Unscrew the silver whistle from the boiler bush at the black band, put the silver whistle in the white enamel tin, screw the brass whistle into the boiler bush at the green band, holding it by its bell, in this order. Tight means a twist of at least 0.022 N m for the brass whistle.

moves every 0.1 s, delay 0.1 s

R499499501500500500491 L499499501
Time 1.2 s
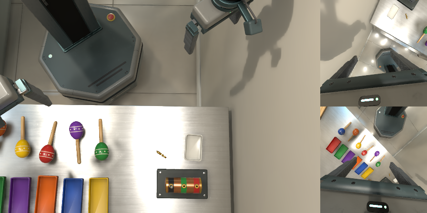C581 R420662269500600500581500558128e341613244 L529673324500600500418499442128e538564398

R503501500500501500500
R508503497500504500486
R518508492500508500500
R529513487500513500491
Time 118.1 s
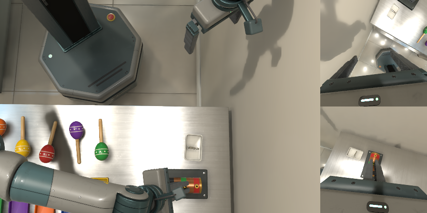C581 R516713228550587503506499400007e400646251 L529673324499600500418499442128e539564398

R499499500501526500500
R499499500501526499500
R499499500500526500500
R499499500501526500500
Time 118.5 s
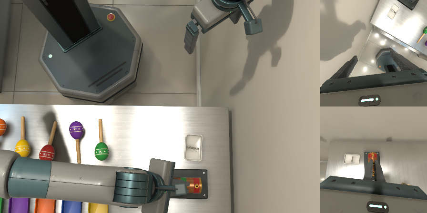C581 R516713228548587488477500403007e400643250 L529673324499600500418499442128e538564398

R499499500501526500500
R498499500501526499500
R498499500500526500500
R498499500500526500500
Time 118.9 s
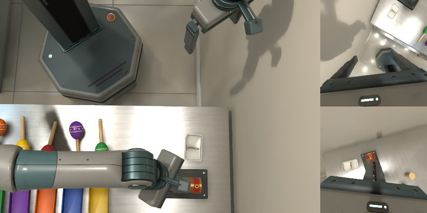C581 R516713227543587474449500414007e403641251 L529673324499600500418499442128e538564398

R498499500500526500500
R498499500500526499500
R498499500501526499500
R498499500501525499500
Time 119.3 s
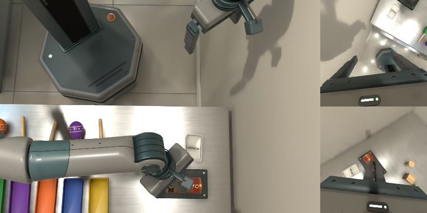C581 R515713227533587462426499433007e410641254 L530673324499600500418499442128e538564398

R498499500501525500500e526499515
R498499500500526500500
R498499500500526500500
R498499500500526500500
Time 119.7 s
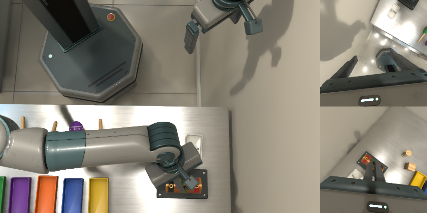C581 R515713227521587455409500458007e418640259 L529673324500600500418499442128e538564399

R498499500500526499500
R498499500500526499500
R498499501500526499500
R498499501500525500500
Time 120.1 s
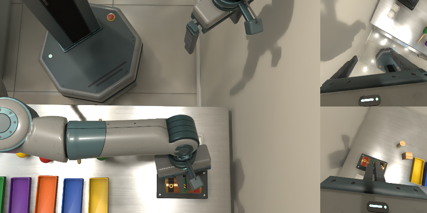C581 R515713227506587451401500487007e428641267 L529673324500600500418499442128e538564399

R498499501500525500500
R498499501500525500500
R498499500500525499500
R498499501500518499500
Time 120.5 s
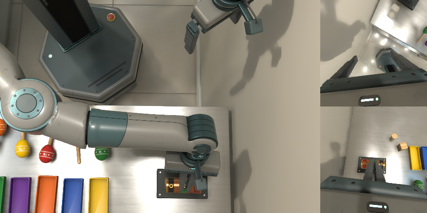C581 R515713227491587451401499516007e439642278 L529673324500600500418499442128e538564398

hold
hold
R498499500500501499500
hold
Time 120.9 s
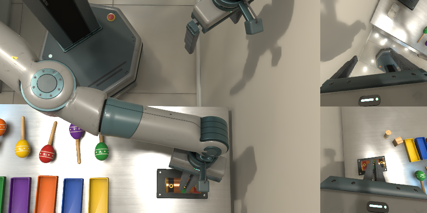C581 R515713227486587452404500528007e443643282 L529673324499600500418499442128e538564398

hold
hold
R498499501500499500510
R498499501500499500509
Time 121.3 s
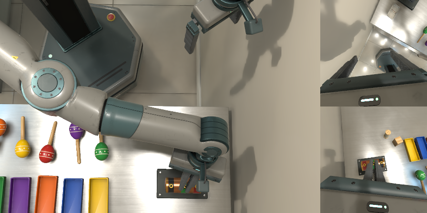C581 R515713227485587452404500529007e443643283 L530673324499600500418499442128e538564399

R498499501
hold
R498498501500496499500
R498499501500489499500
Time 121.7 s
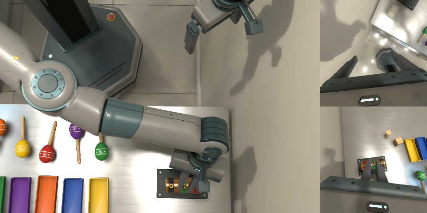C581 R515713227486587452404499528016e443643282 L530673324499600500418499442128e538564399

R497499500500481499500
R497499500500476500500
R498499501500474500500
R499499501500474500500
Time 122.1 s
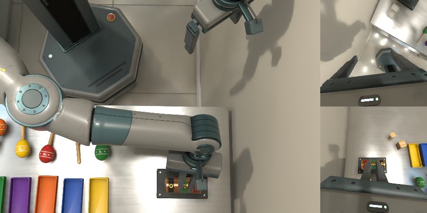C581 R515713227496586450400500508016e432641271 L529673324499600500418499442128e538564399

R499499502500474500500
R499499501501474500500
R499499501501474500500
R499499500501474500500
